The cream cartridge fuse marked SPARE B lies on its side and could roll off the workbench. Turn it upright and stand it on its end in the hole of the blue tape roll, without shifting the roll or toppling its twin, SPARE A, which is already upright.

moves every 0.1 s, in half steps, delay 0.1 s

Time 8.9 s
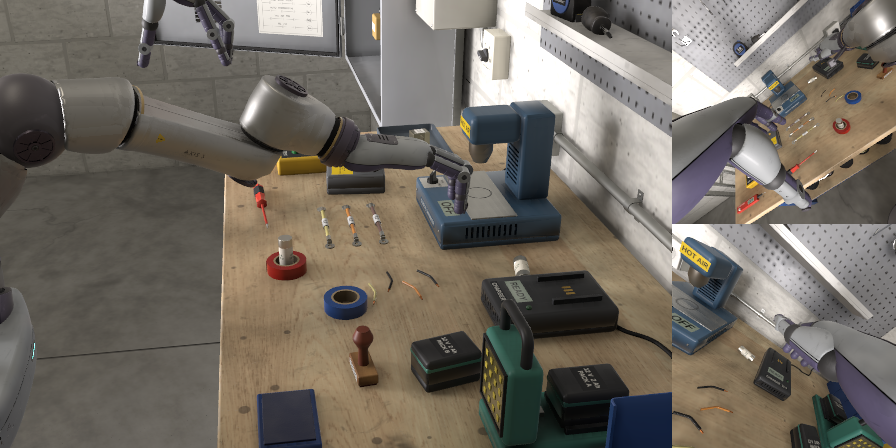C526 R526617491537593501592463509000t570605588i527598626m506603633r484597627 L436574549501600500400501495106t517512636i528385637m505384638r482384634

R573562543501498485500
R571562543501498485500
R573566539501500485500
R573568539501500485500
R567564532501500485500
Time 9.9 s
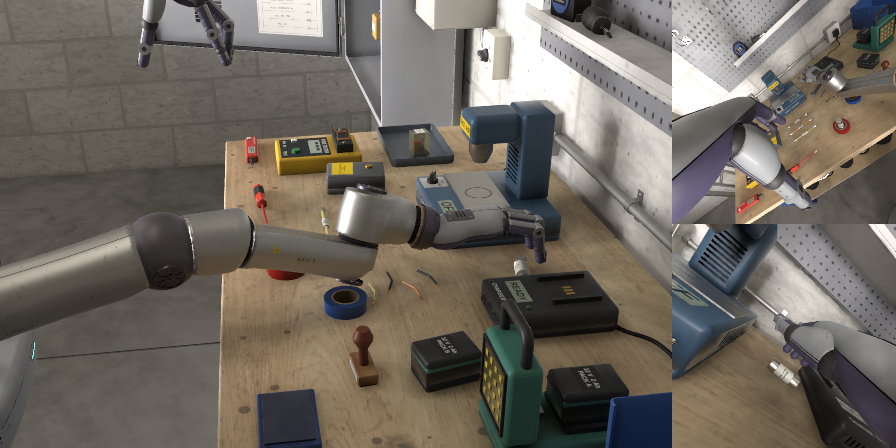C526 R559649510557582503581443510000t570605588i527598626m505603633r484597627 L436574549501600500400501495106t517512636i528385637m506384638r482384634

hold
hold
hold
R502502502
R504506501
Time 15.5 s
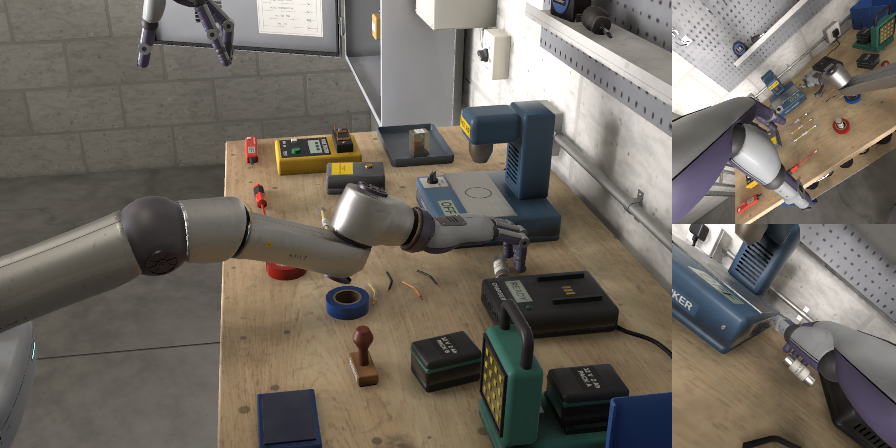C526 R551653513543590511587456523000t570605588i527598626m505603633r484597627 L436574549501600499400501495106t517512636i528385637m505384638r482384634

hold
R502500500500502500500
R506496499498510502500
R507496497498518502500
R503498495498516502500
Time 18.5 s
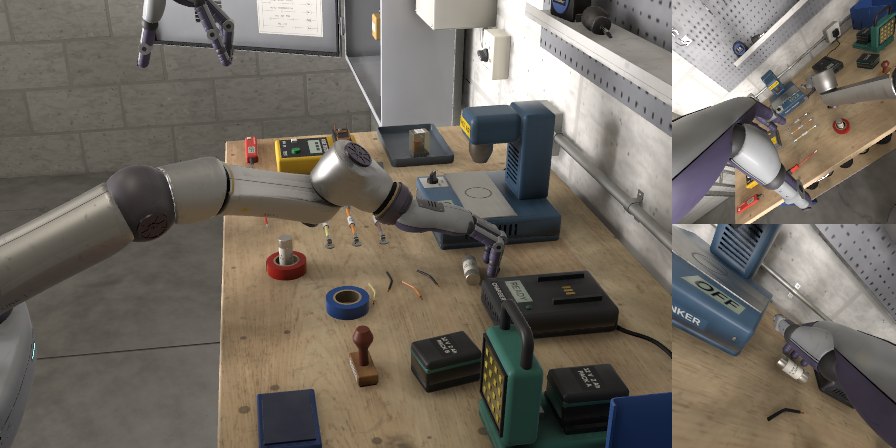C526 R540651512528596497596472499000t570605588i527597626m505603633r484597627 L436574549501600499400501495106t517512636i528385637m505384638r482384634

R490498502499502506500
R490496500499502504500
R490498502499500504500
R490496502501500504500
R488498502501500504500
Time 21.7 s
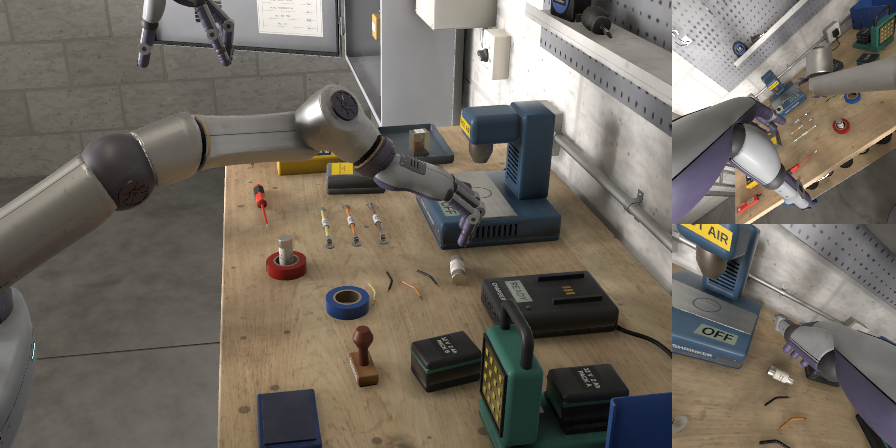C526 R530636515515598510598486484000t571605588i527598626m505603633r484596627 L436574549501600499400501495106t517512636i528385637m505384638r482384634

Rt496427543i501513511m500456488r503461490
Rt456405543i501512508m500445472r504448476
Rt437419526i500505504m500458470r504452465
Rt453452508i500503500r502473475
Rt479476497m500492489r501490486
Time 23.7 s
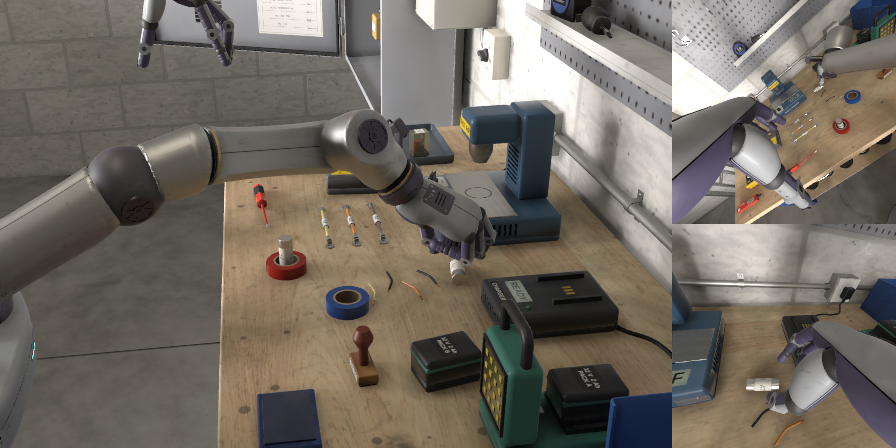C526 R537637502514590542590506456021t517521636i525580638m506536597r489530588 L436574549501600499400501495106t517512636i528385637m506384638r482384634

R503514493511508504500t500493501i501509501r500501501
R502512498506504501500
R500508498
hold
hold
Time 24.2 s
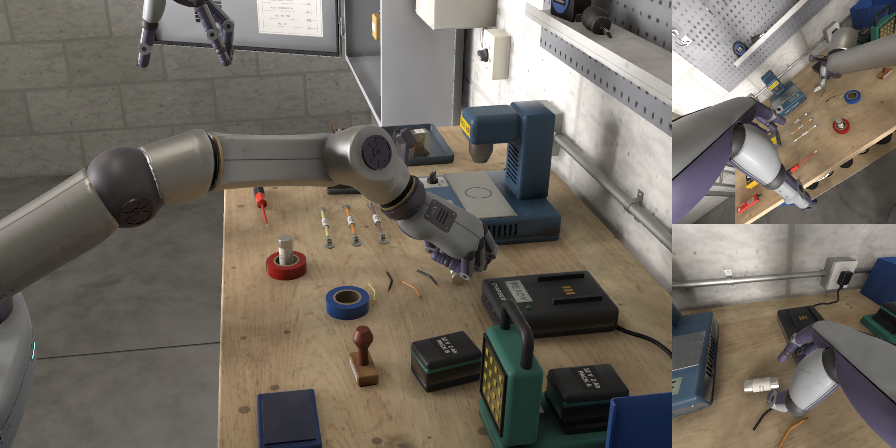C526 R538640501515587548587511452025t517519637i525584638m506536599r489531588 L436574549501600499400501495106t517512636i528385637m506384638r482384634

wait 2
R500502502t500503500i500498500
R501504504t500505500i500497500m500500499
R501506506t500514498i499488498m500499496r500499497
R500506508t500502500i500499500m500500499r500500501
R500508508t500508499i499492499m500499498r500499498
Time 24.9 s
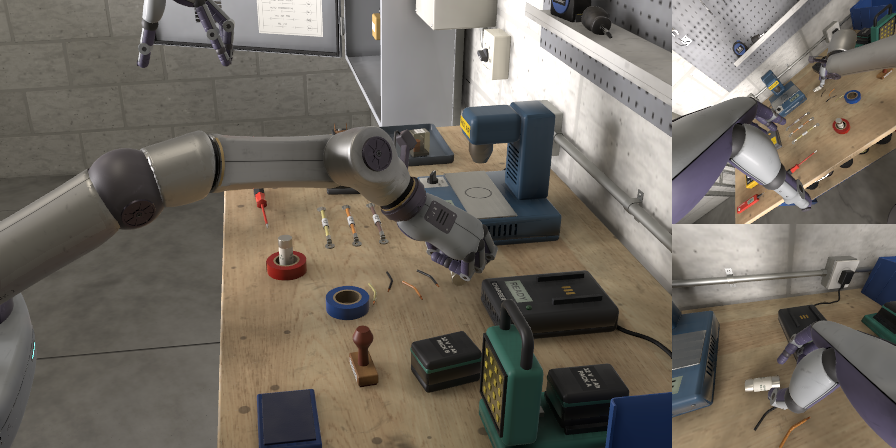C526 R538641502515587548587511452013t517527636i525577637m505536597r489530587 L436574549501600500400501495106t517512636i528385637m505384638r482384634

R500510508t499495501i500503501m500500502r500500502
R502510508t500497501
R501510506500498500500
R501510506t500499500i500500501
R499510504t500501500i500499500
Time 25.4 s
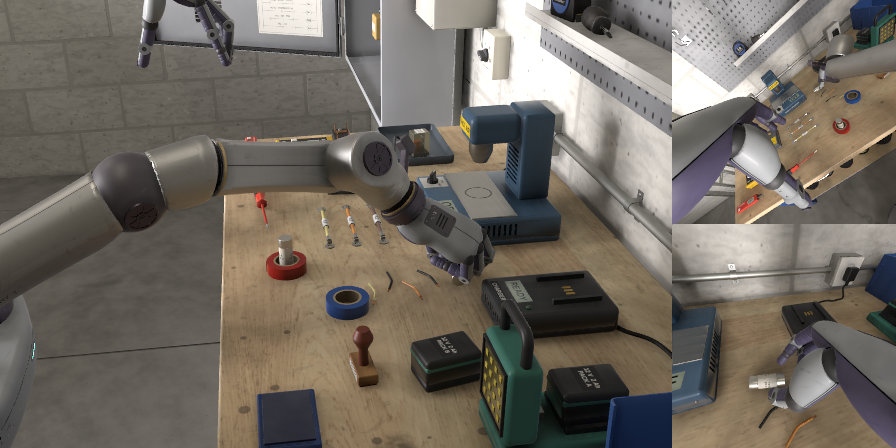C526 R538644504514587548588511453017t517524637i525579638m505536598r489530588 L436574549501600500400501495106t517512636i528385637m505384638r482384634

R499510504
R500508502
R500512502
R500512502
R500512500
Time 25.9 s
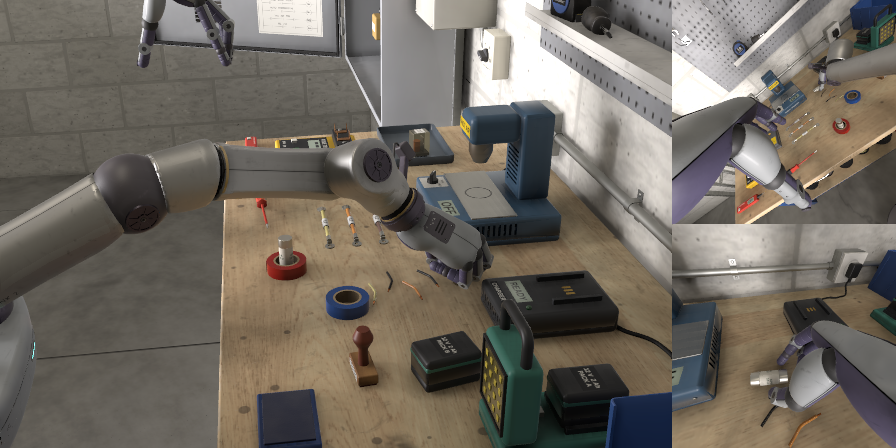C526 R538647505514587548588511453015t517525637i525577638m506536598r489530588 L436574549501600499400501495106t517512636i528385637m505384638r482384634

R500510500
R500510500
Rm500501501
R500500500
hold
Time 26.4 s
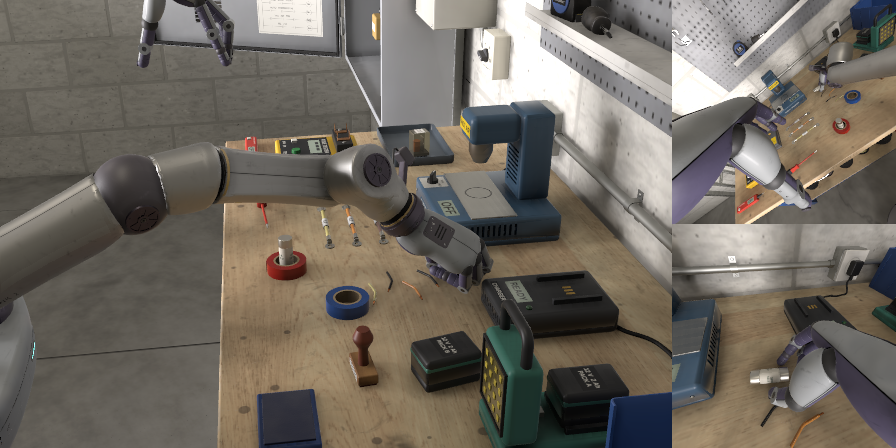C526 R538648505515587548588511453015t517525637i525577638m506536598r489530588 L436574549501600499400501495106t517512636i528385637m506384638r482384634

hold
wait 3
R502502498t500503500i500499501
R501502496500498500500i500499500
Rt500509498i499493498m500499497r500500497
Rt501516496i499485496m500498495r500498495
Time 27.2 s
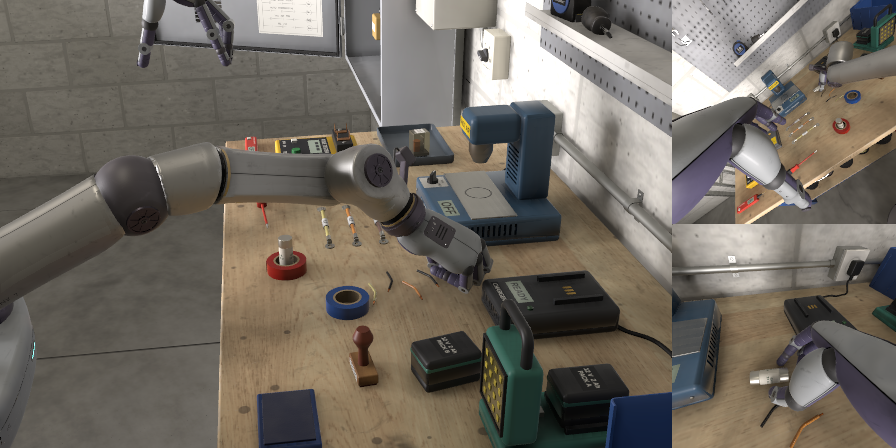C526 R538648505514587548588511454013t517527637i525576638m506537599r489530588 L436574549501600499400501495106t517512636i528385637m505384638r482384634

Rt501520495i498481495m500498495
Rt501514496i499486496m500498495r500499495
Rt501511497i499489497m500498495r500499495
R500498500t502512497i499488496m500498495r500499495
R498490500493498497500t502513497i499487496m500498495r500499495
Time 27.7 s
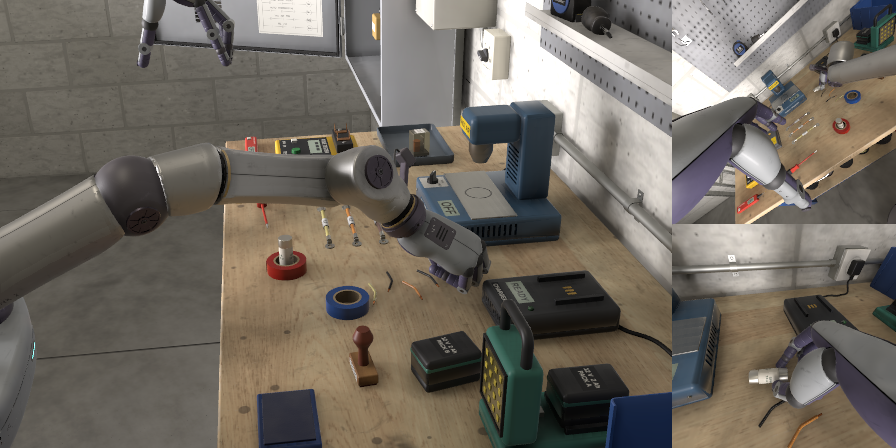C526 R538649505514587548588511454000t516535635i524568637m505534592r489529581 L436574549501600499400501495106t517512636i528385637m506384638r482384634

R494482501484494493500t502514496m500499495r500499495
R488470502476488490500t503515496i499486496m500499495r500499495
R484464499469486490500t503516495i499485495m500499495r500500495
R479462498469486488500t503517495i499484494m500499495r500500496
R475464497467486488500m500499495
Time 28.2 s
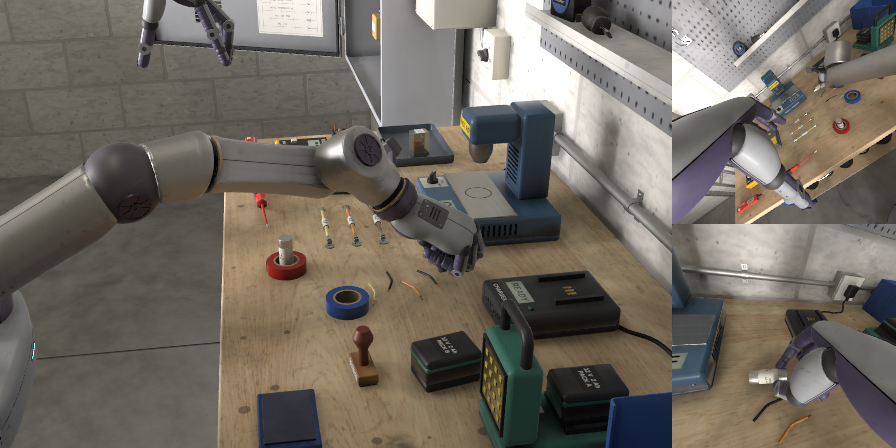C526 R536643504517593534592498460000t516536636i524568637m505532585r489527574 L436574549501600499400501495106t517512636i528385637m506384638r482384634

R471468495467486488500i499483494m500500496r500501498
R468472494467486488500
R466474492469486488500
R464478493469486490500
R462480491468486490500
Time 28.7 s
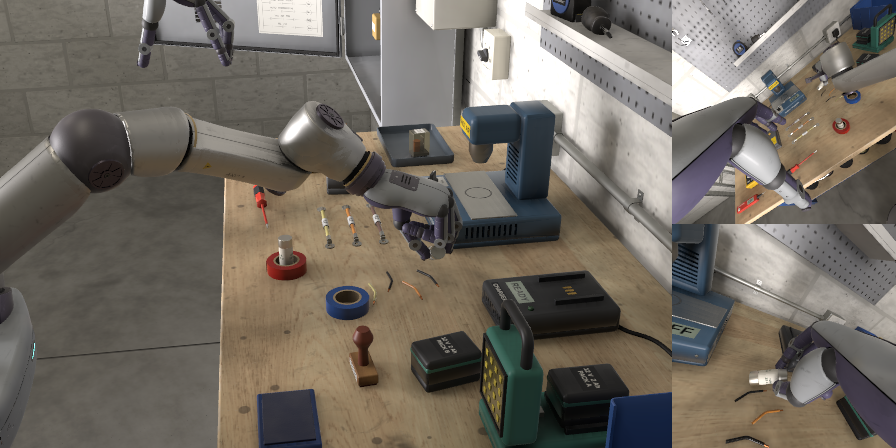C526 R528635501526596507594476476000t515536636i524567637m505532579r489528571 L436574549501600499400501495106t517512636i528385637m505384638r482384634

R462484491467486488500t505517495m500500499
R461486489467486488500
R461488489468486490500
R461490489468486490500
R459494489467486488500
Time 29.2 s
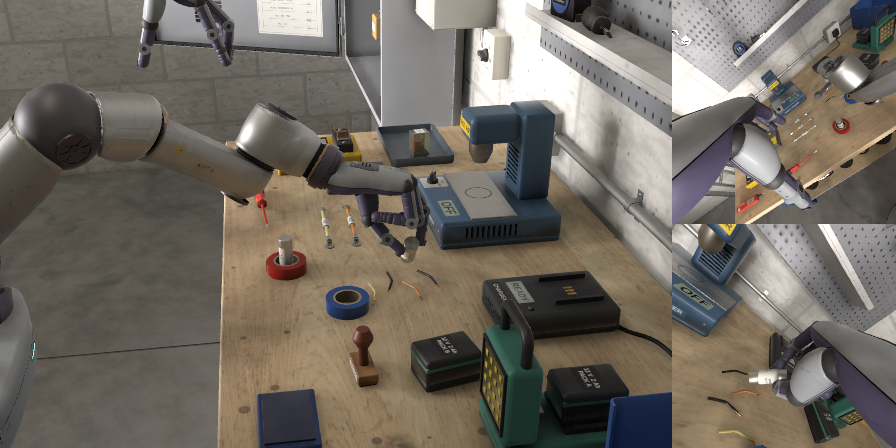C526 R518630498537591481592462499000t516536636i524567637m505532579r489528571 L436574549501600499400501495106t517512636i528385637m506384638r482384634

R459496489469486488500
R459496488469486490500
R459500486468486490500
R457504488467486488500
R459510488468486490500
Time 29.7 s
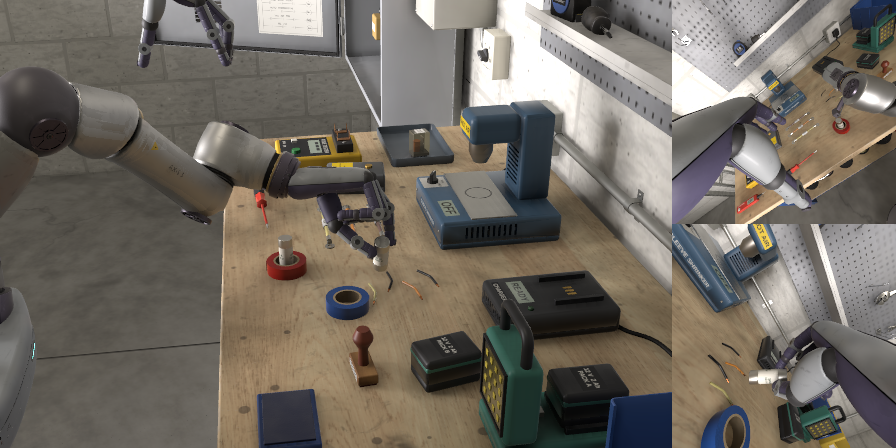C526 R508628494550579463587455521000t516536636i524567637m505532579r489528571 L436574549501600499400501495106t517512636i528385637m505384638r482384634

R461512487468488490500
R465514486467488488500
R472518491469486490500
R480518494474490491500
R489512498480492494500
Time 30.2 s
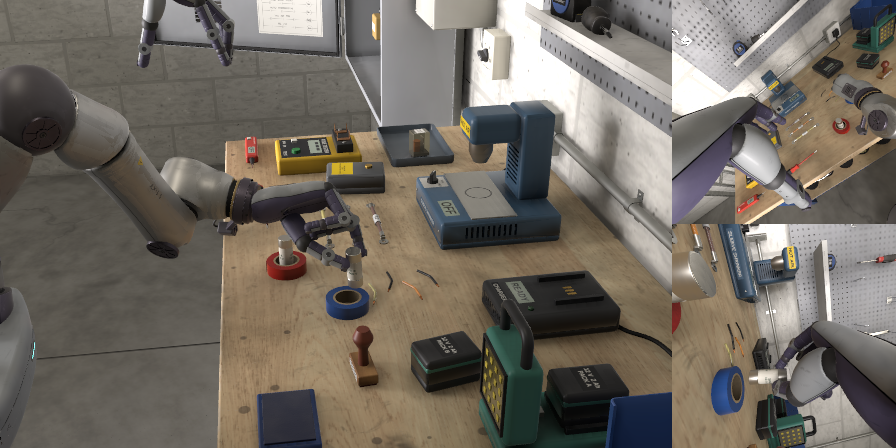C526 R498630490565556449576457549000t516536636i524567637m506532579r489528571 L436574549501600499400501495106t517512636i528385637m505384638r482384634

R496506499489496496500
hold
hold
hold
R500502502499500504500
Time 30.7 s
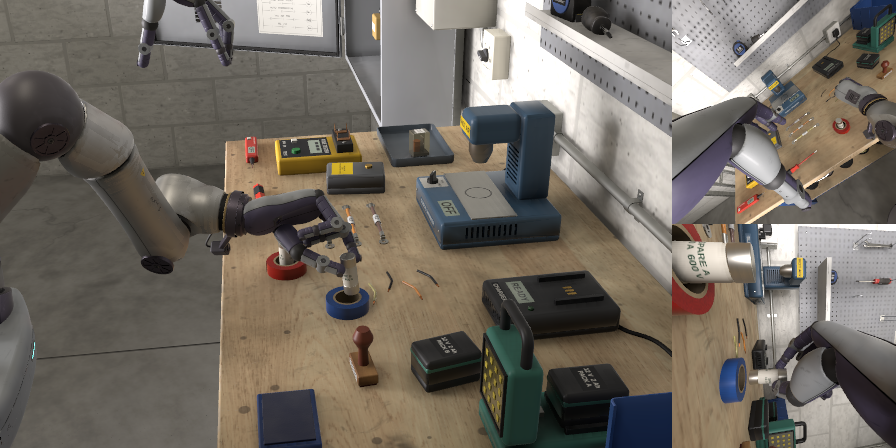C526 R496632490569549446572459555000t516536636i524567637m506532579r489528571 L436574549501600499400501495106t517512636i528385637m505384638r482384634

R498504502497500507500
R496504503497500507500
R497506505497500507500
R499506504497500507500t505518494
R498508502
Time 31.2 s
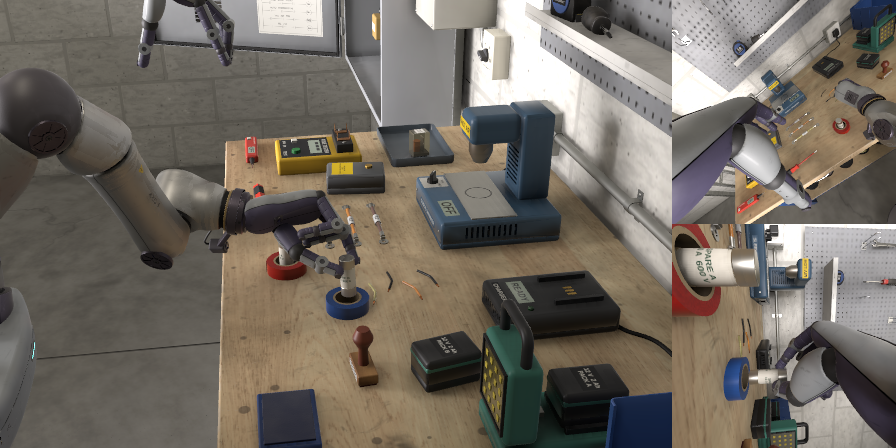C526 R496633490566551445574464556000t516536636i524567637m506532579r489528571 L436574549501600499400501495106t517512636i528385637m505384638r482384634

R498510500
R500512500
R500512500
R500510500
R500510500
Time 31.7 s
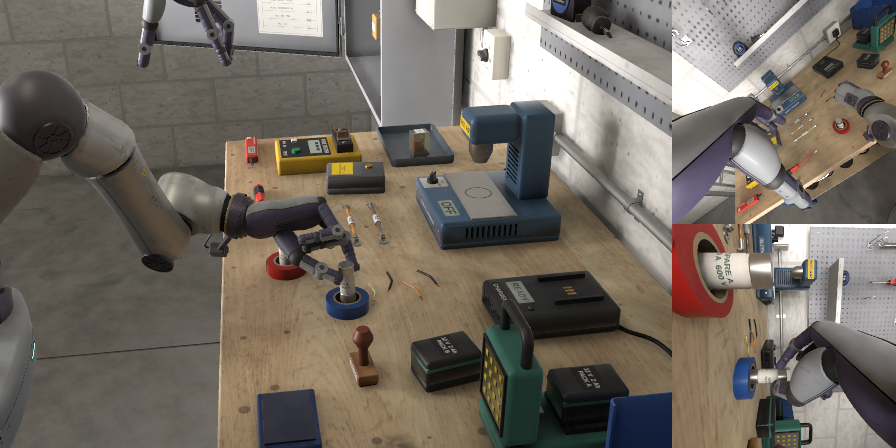C526 R496636491566551445575465556000t517536636i524567637m505532579r489528571 L436574549501600499400501495106t517512636i528385637m506384638r482384634

R500512500
R500512500
R500512498
R500510498
R500508500
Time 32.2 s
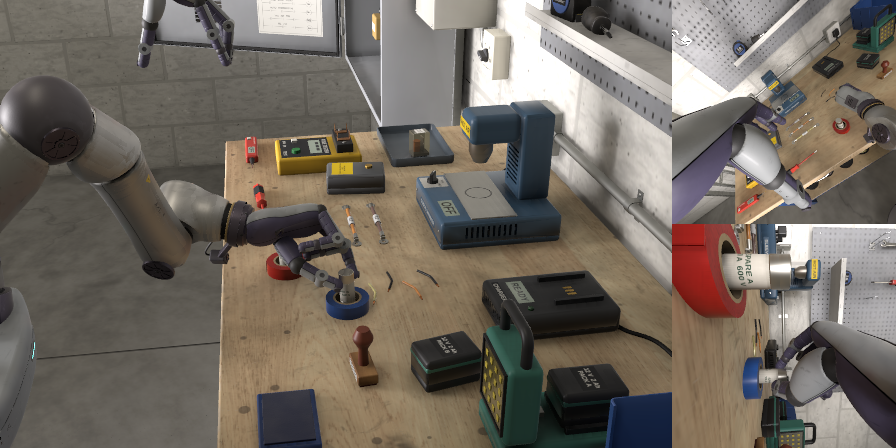C526 R495639491566551445575465556000t517535636i524567637m506532579r489528571 L436574549501600499400501495106t517512636i528385637m505384638r482384634

R500500500
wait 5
Rt503512497i499488496
Rt501503499i500496499
Rt500499500i500501500
Rt500499500i500501500
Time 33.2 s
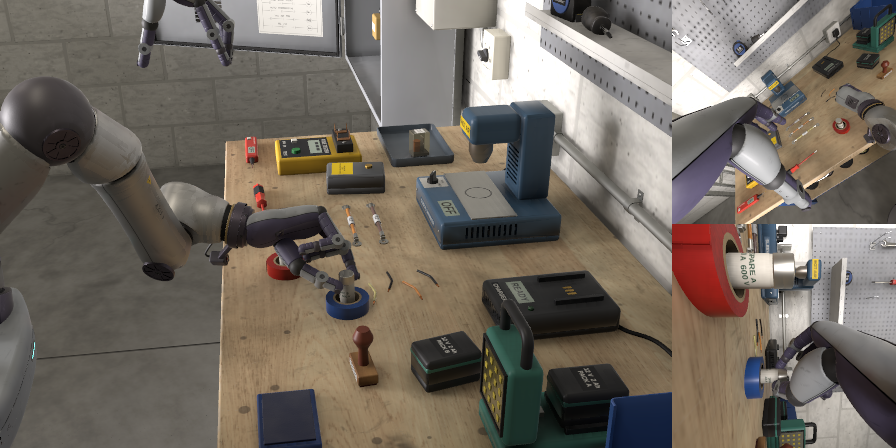C526 R495639491566551445575465556000t516535636i524568638m506532579r489528571 L436574549501600499400501495106t517512636i528385637m506384638r482384634

Rt500498500i500502500
Rt500498500i500502500
Rt500498500i500502500
hold
R500496500t500497500i500502500m500500501r500500501
R495484505t500495500i500503500m500502510r500501509
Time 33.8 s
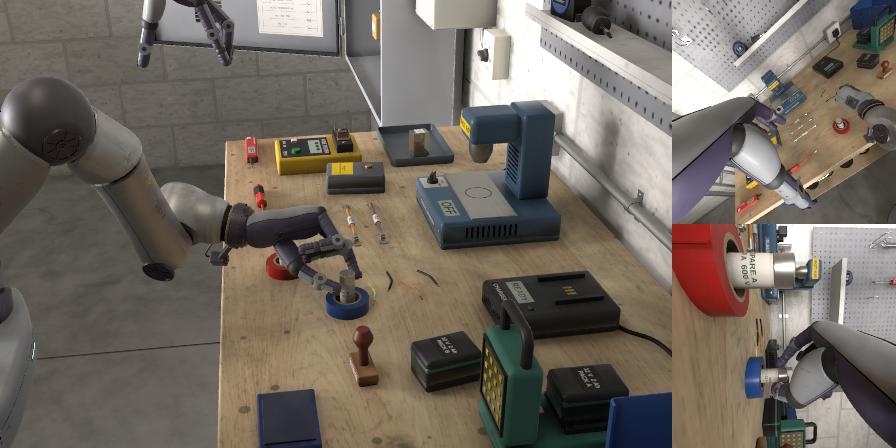C526 R495639490566551445575465556003t516532636i524572638m505532579r489528571 L436574549501600499400501495106t517512636i528385637m505384638r482384634

R486468513t501496500m500502513r500501512
R476450521t501491500i501508500m500503515r500501512
R468434526t501487500i501512500m500503510r500502509
R465432529t500483500i501516500m500503507r500502506
R467436529t500486500i501514500
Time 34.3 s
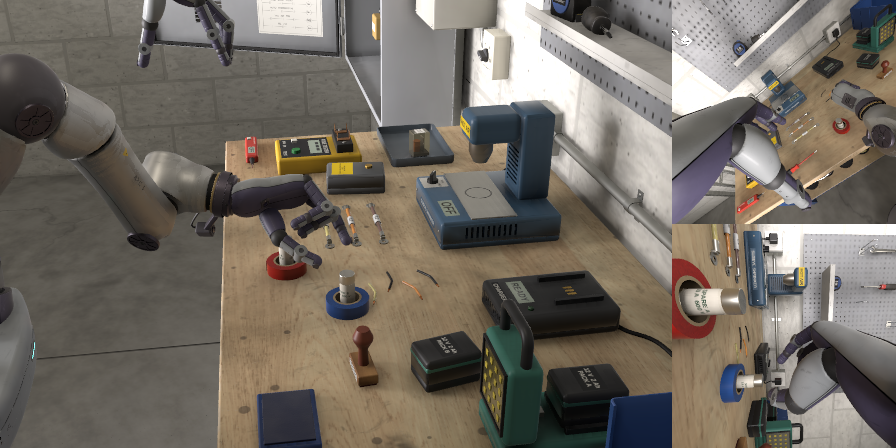C526 R491629494566551445575465557018t517523636i525580638m505534594r489529584 L436574549501600499400501495106t517512636i528385637m506384638r482384634

R476452523m500501502
R486472513r500500501
R493488505m500500501
hold
hold
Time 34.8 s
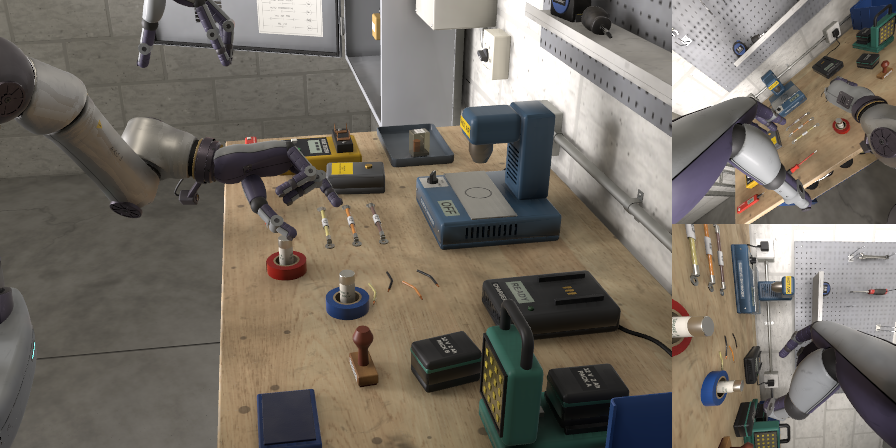C526 R485618499565552445575465556040t517509636i526594638m505536598r489531588 L436574549501600499400501495106t517512636i528385637m505384638r482384634

hold
hold
hold
hold
hold
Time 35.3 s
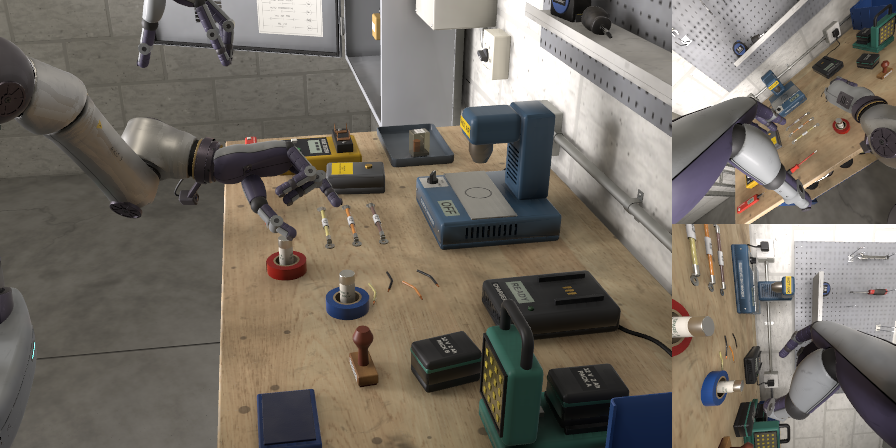C526 R485618499566551445575465556040t517509636i526594638m505536598r489531588 L436574549501600499400501495106t517512636i528385637m505384638r482384634

hold
hold
hold
hold
hold
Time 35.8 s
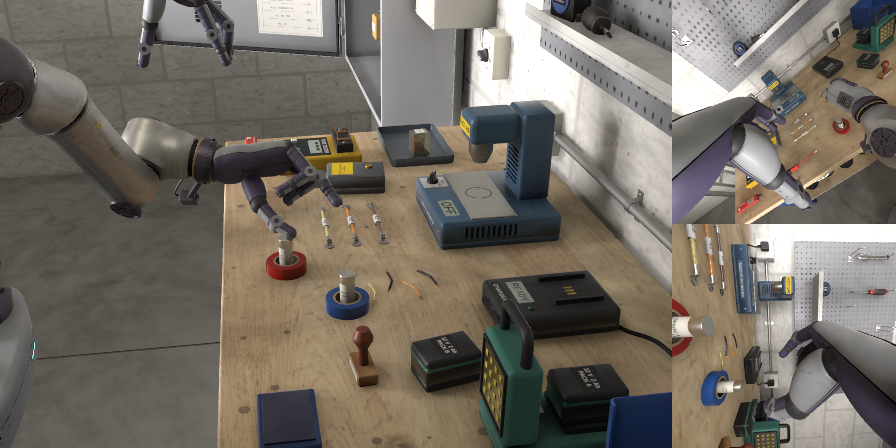C526 R485618499566551445575465556040t517509636i526594638m506536598r489531588 L436574549501600499400501495106t517512636i528385637m505384638r482384634

done
